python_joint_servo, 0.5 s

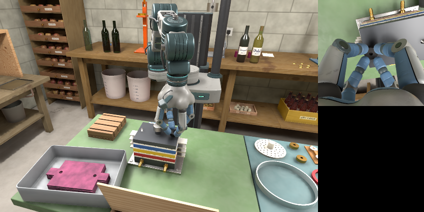R joints 61 -80 40 68 -1 72 168, 594 14 143, 0 0 -100, -85 -53 -1, 22, tips 0 -20 157, 21 0 158, 0 20 158, -17 0 157. Torso joints 545. Base. Camera 1117 77 510, -86 -19 -48, -22 98 1
arm.servo_j([1.063, -1.398, 0.691, 1.183, -0.010, 1.262, 2.928])
arm.gripper.move(0.022)
arm.move_thumb(0.000, -0.020, 0.157)
arm.move_index(0.021, 0.000, 0.158)
arm.move_middle(0.000, 0.020, 0.158)
arm.move_ring(-0.017, 0.000, 0.157)
torso.move(0.545)
base.move(0.000, 0.000, 0.000)

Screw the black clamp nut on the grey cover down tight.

arm.servo_j([1.035, -1.367, 0.660, 1.181, -0.014, 1.298, 2.332])
arm.gripper.move(0.039)
arm.move_thumb(0.000, -0.029, 0.157)
arm.move_index(0.029, 0.000, 0.158)
arm.move_middle(0.000, 0.030, 0.158)
arm.move_ring(-0.029, 0.000, 0.158)
